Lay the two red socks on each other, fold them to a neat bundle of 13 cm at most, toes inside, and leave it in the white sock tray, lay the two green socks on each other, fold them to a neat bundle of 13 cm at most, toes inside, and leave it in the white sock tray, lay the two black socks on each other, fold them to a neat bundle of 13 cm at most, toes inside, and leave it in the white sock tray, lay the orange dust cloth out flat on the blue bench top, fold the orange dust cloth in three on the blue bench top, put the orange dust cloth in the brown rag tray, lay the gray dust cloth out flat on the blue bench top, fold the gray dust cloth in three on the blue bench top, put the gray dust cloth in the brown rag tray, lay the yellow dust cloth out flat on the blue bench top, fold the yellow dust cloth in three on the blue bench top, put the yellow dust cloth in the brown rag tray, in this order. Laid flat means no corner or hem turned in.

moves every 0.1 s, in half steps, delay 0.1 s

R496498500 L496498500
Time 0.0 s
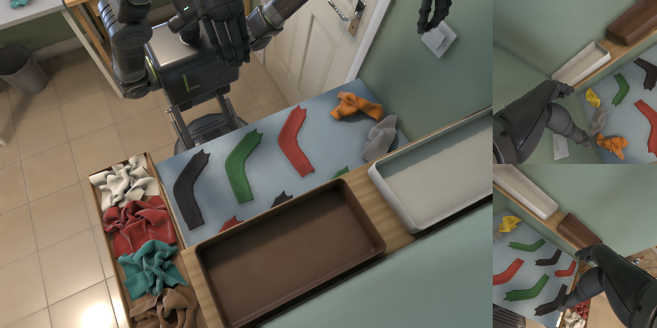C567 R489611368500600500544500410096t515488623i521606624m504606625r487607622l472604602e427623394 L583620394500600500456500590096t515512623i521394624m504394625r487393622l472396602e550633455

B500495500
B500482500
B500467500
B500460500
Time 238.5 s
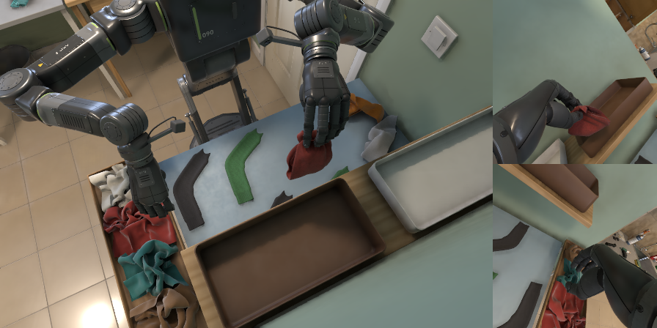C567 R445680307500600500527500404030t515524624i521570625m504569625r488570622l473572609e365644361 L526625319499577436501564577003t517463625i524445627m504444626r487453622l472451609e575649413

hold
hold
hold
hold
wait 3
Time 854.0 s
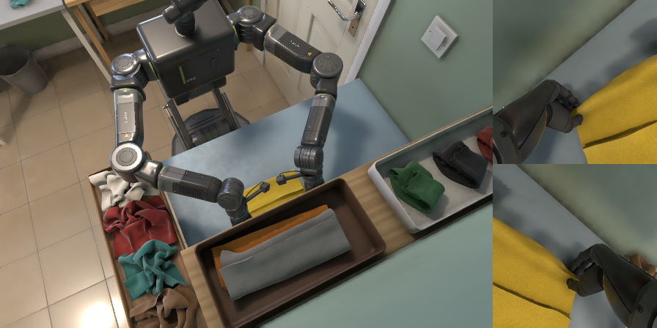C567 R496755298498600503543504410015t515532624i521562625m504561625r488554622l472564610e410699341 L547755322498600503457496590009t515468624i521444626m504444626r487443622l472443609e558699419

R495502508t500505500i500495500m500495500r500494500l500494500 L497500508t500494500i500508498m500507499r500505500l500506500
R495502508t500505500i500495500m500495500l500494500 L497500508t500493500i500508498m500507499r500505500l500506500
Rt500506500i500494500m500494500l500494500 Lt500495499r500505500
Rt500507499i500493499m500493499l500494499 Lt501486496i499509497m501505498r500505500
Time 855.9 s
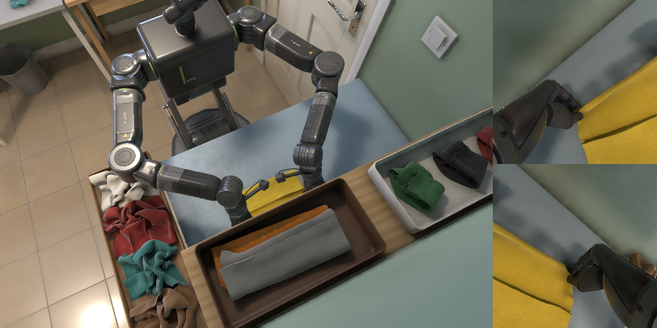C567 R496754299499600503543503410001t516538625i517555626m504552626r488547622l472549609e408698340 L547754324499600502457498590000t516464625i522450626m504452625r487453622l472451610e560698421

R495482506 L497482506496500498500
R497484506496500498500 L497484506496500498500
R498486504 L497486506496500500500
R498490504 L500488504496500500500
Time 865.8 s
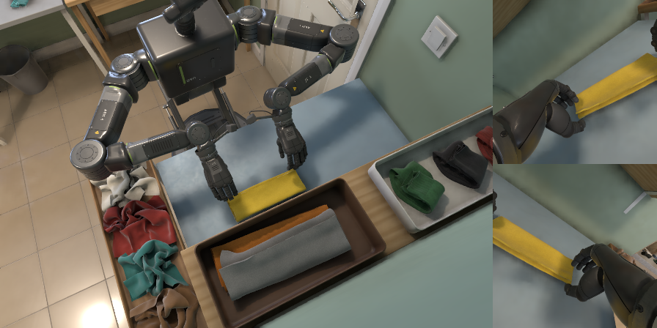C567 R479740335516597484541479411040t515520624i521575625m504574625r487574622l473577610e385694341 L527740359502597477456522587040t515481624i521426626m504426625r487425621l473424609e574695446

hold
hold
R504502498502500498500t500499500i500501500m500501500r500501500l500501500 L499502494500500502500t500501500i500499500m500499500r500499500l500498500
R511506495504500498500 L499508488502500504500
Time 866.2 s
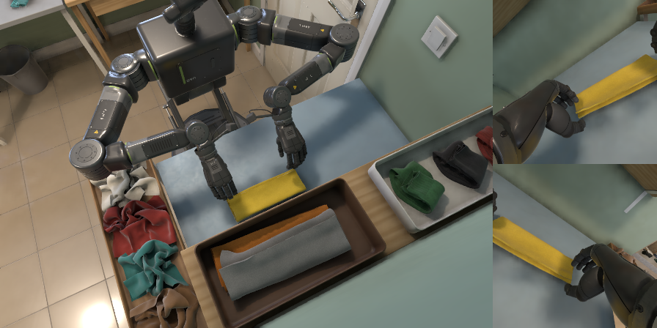C567 R478740335516597485541479411040t515520624i521575625m504574625r487574622l473577610e385693341 L527740359501597477456521587040t515481624i521426626m504426625r487425621l473424609e574695446

R517514490504500496500 L498514480501500506500
R522518486506500497500 L499516474501500506500
R522518486506500497500 L497518472501500506500
R521516488506498497500 L497518475501500506500
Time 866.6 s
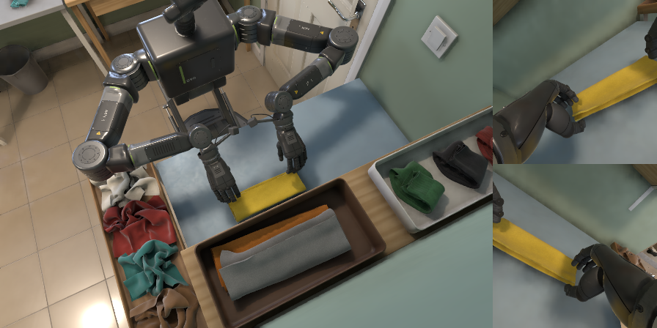C567 R482743333518598489540482410042t515519624i521575625m504575625r487575622l472577610e387696340 L527743354497598478455518588042t515481624i521425626m504425625r487425621l473422609e573697443

R517518492504498496500 L496518479499502506500
R513518493502500496500 L500516484499500506500
R511516495 L499514488500500504500
R506514497502500498500 L499514492
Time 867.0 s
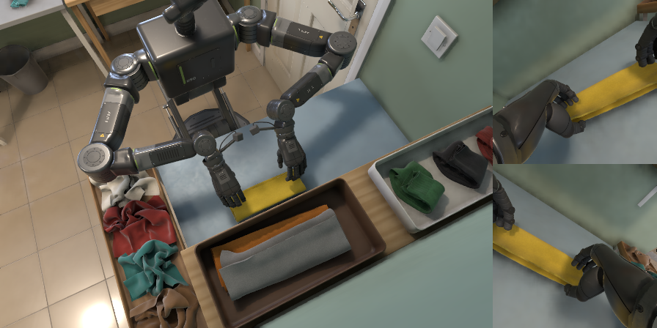C567 R486747331520598491541484410042t515519624i521575625m504575625r487575622l472577610e388698340 L526747350494598479455516588042t515481624i521425626m504425625r487425621l473422609e572699441

R502514498 L498516496
R500514500 L498514500
R498514502 L498514502e500502500
R498514502 L498514502
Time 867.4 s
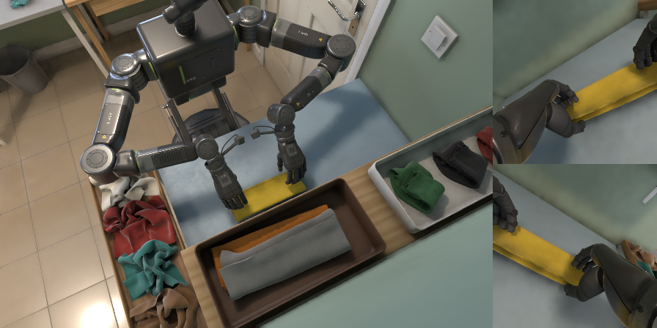C567 R487750331521598493540485410042t515519624i521575625m504575625r487575622l472577610e389700340 L526750349493598479455516588042t515481624i521425626m504425625r487425621l473422609e572701440

R498512502 L500512502
R500512502 L500512502
R500510500 L500510502
R500510500 L498508502
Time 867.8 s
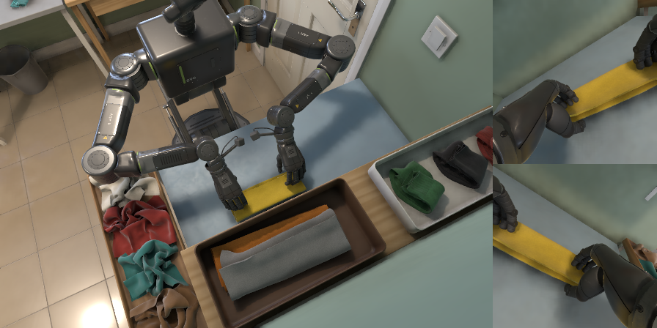C567 R487753331521598492540485410042t515519624i521575625m504575625r487575622l472577610e389702340 L526753349493598479455516588042t515481624i521425626m504425625r487425621l473422609e572702440

R498506502 L498506502
R498506502 L500506502
Rr501501500
Lr500499500
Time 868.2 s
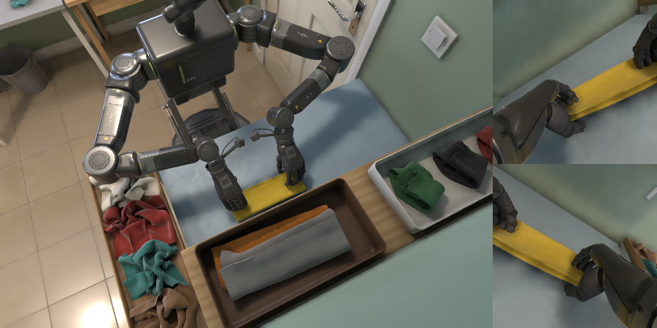C567 R487754331521598492540484410042t515519624i521575625m504575625r487575622l472577610e389702340 L526754349493597479455516588042t515481624i521425626m504425625r487425621l473422609e572703440

R500502502
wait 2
R500502500500500500500t500505500i500496500m500495500r500495500l500497500 L500502500t500495500i500506500m500505500r500504500l500506500
R500502498 L500502498500500500500
R502502498498500500500t500505500i500496500m500495500r500495500l500497500 L500500496498500500500i500506500m500505500r500505500l500506500
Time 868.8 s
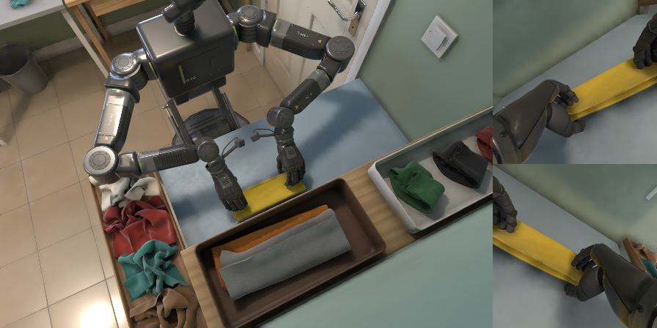C567 R487754330521597491540483410036t515522624i521573625m504573625r488573622l472575610e389702340 L526754349493597478455517588035t515478624i521428626m504427625r487427621l472426609e571703440

R502502498t500504500i500496500m500495500r500495500l500496500 L500500498t500496500i500507500m500505500r500504500l500506500
R500502498498500498500t500504500i500496500m500495500r500495500 L500500498498500500500t500496500i500506500m500505500r500504500
R500502498t500504500i500496500m500495500r500495500l500496500 L500502498i500507499m500505500r500504500l500505500
R500502500498502498500t500504500i500496500m500495500r500495500l500495500 L500502498498498500500t500496500i500507499m500505500r500504500l500505500
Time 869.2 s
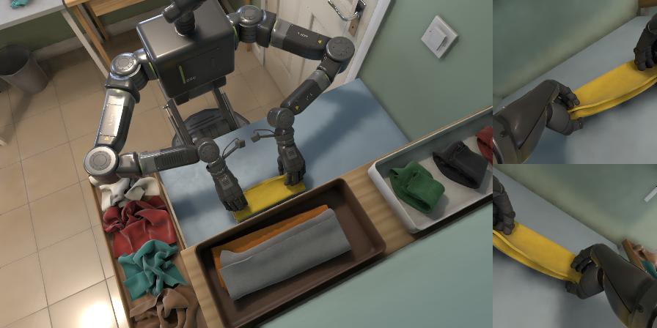C567 R487754329522597490540481410027t515526624i521568625m504568625r488568622l472571610e389703340 L527754348494597477455518588026t515474624i521435626m504432625r487431621l472432609e571704440

R500502498498502498500t500504500i500496500m500495500r500495500l500495500 L500502498496498498500t500496500i500507500m500505500r500504500l500505500
R500502498496500498500t500504500i500496500m500495500r500494500l500495500 L500502498496498498500t500495500i500505500m500505500r500504500l500505500
R500502498496500498500t500505500i500496500m500495500r500494500l500494500 L500502498496500498500t500495500i500506500m500505500r500504500l500505500
R500502500494502497500t500505500i500496500m500495500r500494500l500494500 L500502498494500497500t500495500i500507500m500505500r500504500l500505500
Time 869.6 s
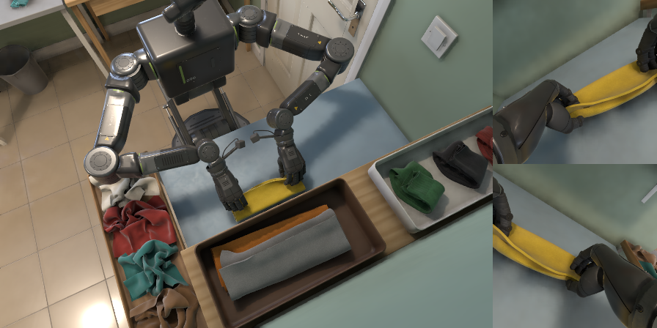C567 R488754328523596487539479411020t516529625i521565625m504564625r488563622l472566610e389703340 L527754347496596474455521587018t515471625i521440626m504436626r487435621l472438609e571704440

R502502500494502497500t499506500i500495500m500495500r500494499l500494500 L502502498494498497500t500494500i500507500m500506500r500504500l500505500
R502502498492502497500t499507499i500495500m500494499r500494499l500494500 L502502498492498497500t500493499i500508499m500506499r500504500l500505500
R500504498492502495500t499508499i500495500m500494499r500494499l500494499 L500502498492498497500t500492499i500509498m500506499r500504500l501505500
Rt500508499i500494500m500494500r500495500l501493499 L500502500494500497500t499496499i500508498m500506499r500504500l501505500
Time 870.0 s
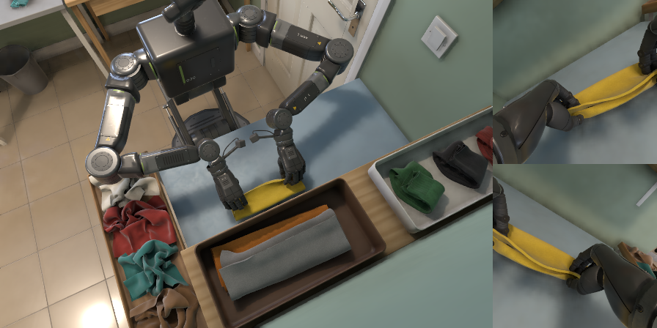C567 R488754328525595482538473411012t515533625i521560626m504559625r488557622l472558610e390704340 L528754346498595469455527585010t516469625i522446626m504441626r487440621l472444609e571705440

R498502502498500500500t500504499i500494500m500495500r500495500l501494500 Lm500506500r500504500l500505500
Rt500502499i500493499m500494499r500495500l500495500 Li499503499m500506499r500505500l500505500
Ri500491499m500499499r500494500l500496500 Lm500507499r500505500
Ri500491499r500494499 Lt500490497i499505498m500504498r500507500
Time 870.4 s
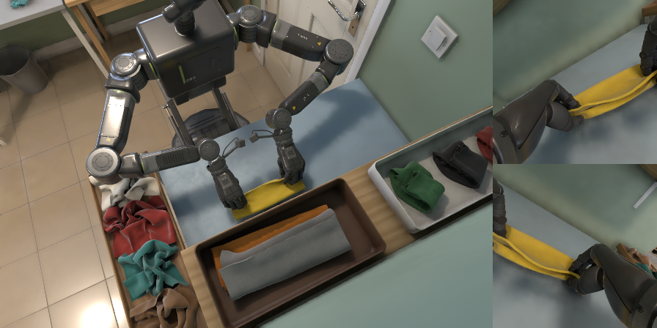C567 R488754327526595480537471412010t515531626i522556627m504556626r487552622l472550609e390704340 L528754346498594467455529585008t515471626i521449626m504445627r487445622l472451609e571706440

Ri499491498m500500499r500495499 Lt501478494i499511496m501506497r500508500
Rt500511497m500497499 Lt503468488i498517493m501509495
Rt501523493i498488495m500494498r501496498 Lt503464485i497518492m501510495
Rt503533487i498483493m501491497r501495498 Lt503465485r501506497
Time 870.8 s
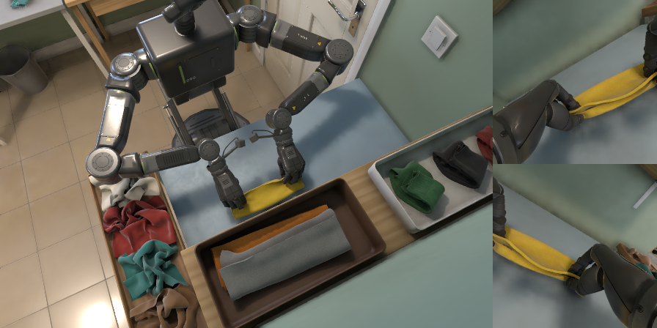C567 R488753327526595480537471412008t515531625i521553626m504556625r487549622l472549609e390704340 L528753346499594467455529585005t516468625i521450625m504446626r487450623l472451609e571706440

Rt504535485i498481491m501491496
Rm501491496r501496498
Rm500491496r501496498 Lm500509495
R498506502
R498504502
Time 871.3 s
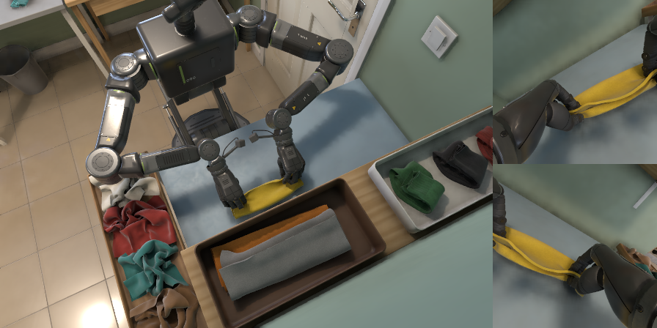C567 R488753327526595480537471412005t515534625i521554626m504555625r488548622l472549609e390704340 L528754346499594467455529585004t516468625i523451625m504447625r487453621l472451609e571706440

R498502500502500500500 L502502502m501509496
R498498498 L502498500502498502500
R500494498504500500500t504533485m501491496 L504492498
R500488496504500500500 L504486498504500502500t503465485
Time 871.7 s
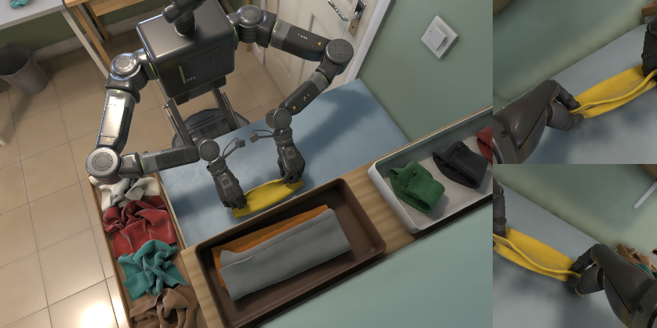C567 R489753327526595481538472412005t515534625i521553626m504554625r488547621l472549609e390704340 L528753346498595468455528585003t516468625i523451625m503448625r487454621l472451609e571706440

R500482496504500500500 L504482498
R500478496504500500500 L502478498504500502500e500478496
R500476498504500502500 L500476498
R500474498504500502500 L500474498504502502500
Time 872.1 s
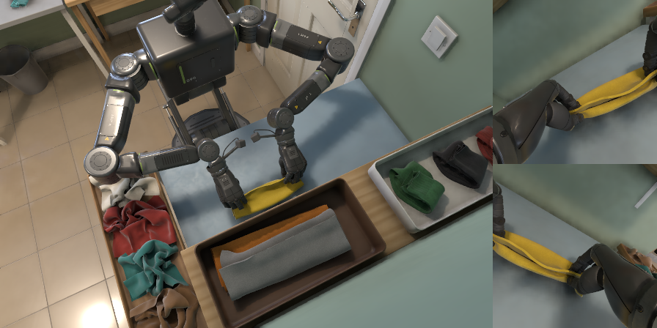C567 R489750326525595484538475411005t515534625i521553626m504554625r488546621l472549609e390702340 L528750345496595470454525585003t516467625i523450625m503449625r488455620l472451609e571702440

R500474500504498502500 L500474500
R500472500e500476500 L500472500504500500500
R498470500504500502500 L498470500504500500500
R498466500504500502500 L498466498504502502500
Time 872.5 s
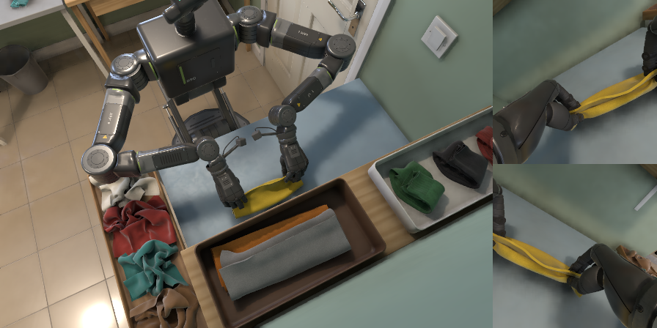C567 R489745326524596486539477411004t515534625i521553626m504554625r488546621l472549609e390697340 L528745345495596473454522586003t516467625i523450625m503449625r488455620l472451609e571699439

R496466500506500503500 L498466500504502502500
R496464498504498502500 L498464500504500500500
R496466498504498502500 L496466500504500500500
R496470500 L496468500504500500500
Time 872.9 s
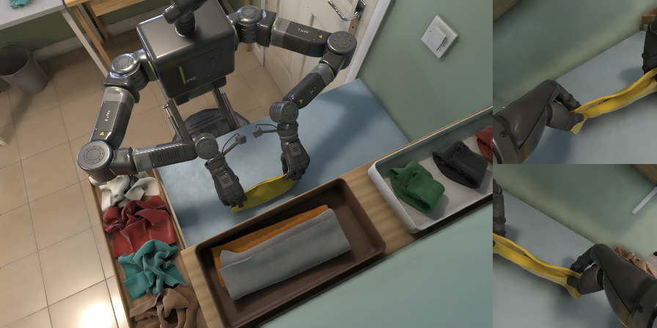C567 R489740326523597489539481410004t515534625i521553626m504554625r488546621l472549609e389694340 L528740344494597475455520587003t516467625i523451625m503449625r488455620l472451609e571696439

R496476500502500502500 L496474500504502500500
R498482500502500502500 L498482500
hold
L500496502
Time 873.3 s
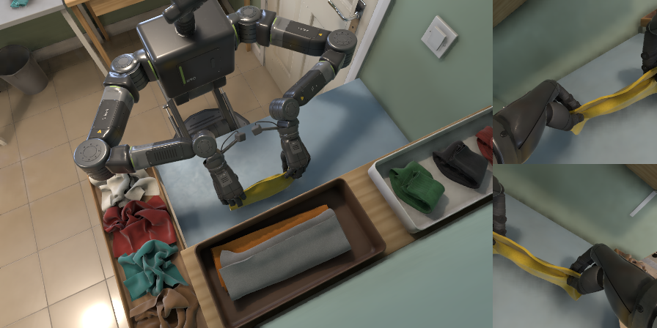C567 R488735325521597491540483410004t515534625i521553626m504554625r488546621l472549609e389692340 L528735344494597477455518588003t516468625i523451625m503449625r488455620l472451609e571694438

hold
hold
hold
hold
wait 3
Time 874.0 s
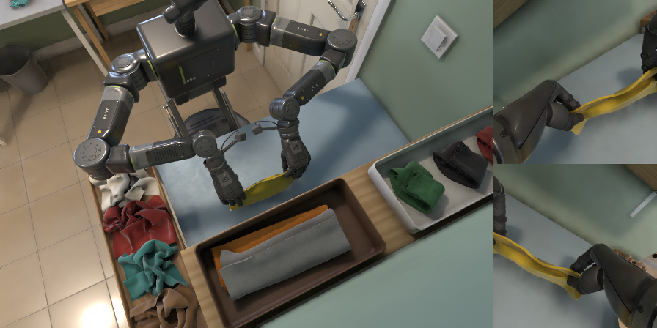C567 R488735325521597491540483410004t515534625i521553626m504554625r488546621l472549609e389692340 L528735344494597477455518588003t516468625i523451625m503449625r488455620l472451609e571694438

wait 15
R496482502 L496484502
R492466499 L492468499e495478493
R486448499 L486448499500498500500
R484440498 L484438498
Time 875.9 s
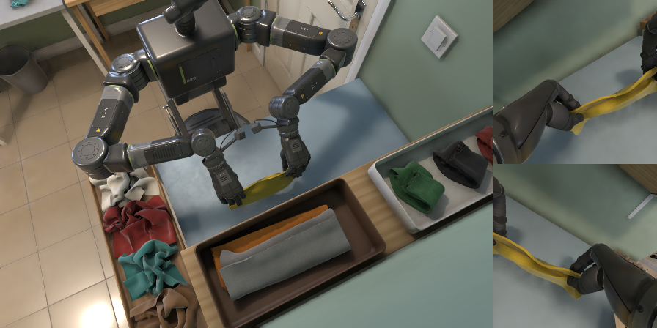C567 R488731325521597491540483410004t515534625i521553626m504554625r488546621l472549609e389690341 L527731344494597477455518588003t516468625i523451625m503449625r488455620l472451609e570692438

R482432498 L482432500
R484430498 L484430498
R484430498500498500500 L484430498
R484432498 L484432500e487462491
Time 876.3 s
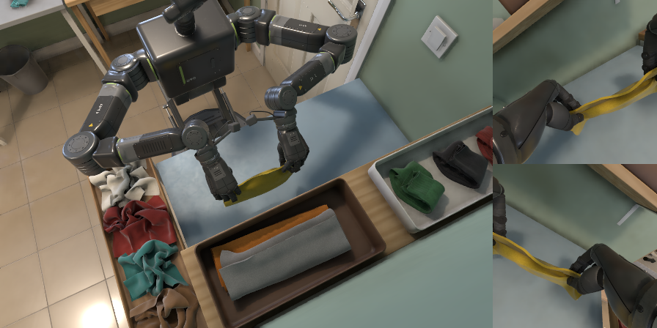C567 R485718325521597491540483410004t515534625i521553626m504554625r488546621l472549609e386685342 L524718343494597477454517587003t516468625i523451625m503449625r488455620l472451609e568686435

R484432498 L484432500
R484432500 L484430500
R484432500 L484432500
R484432500 L484432500
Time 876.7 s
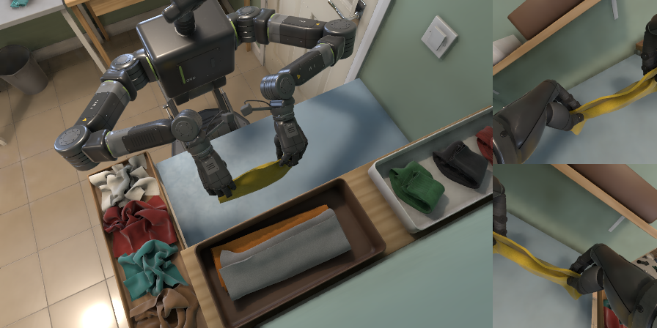C567 R481705324521597491541483410004t515534625i521553626m504554625r488546621l472549609e383679343 L521705343494597477454517587003t516468625i523451625m503449625r488455620l472451609e566678433

R484430500 L484430502
R484430502 L484430502
R484430502 L486432502e479462492
R484434502 L484434502e478458496
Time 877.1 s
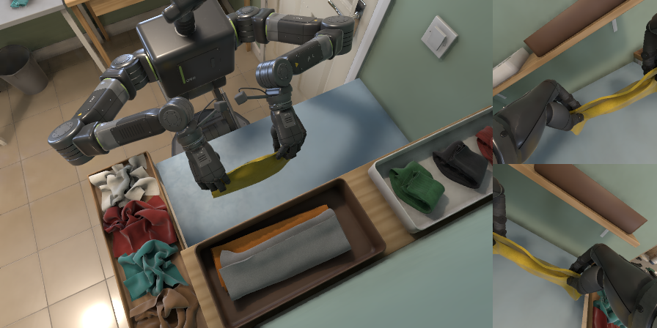C567 R478690324521597491541483410004t515534625i521553626m504554625r488546621l472549609e382672345 L517690343494597477455517587003t516468625i523451625m503449625r488455620l472451609e561670431

R486438502 L485438504e479464494
R487442505 L485442504
R489454505 L490454503
R492466503 L494466503
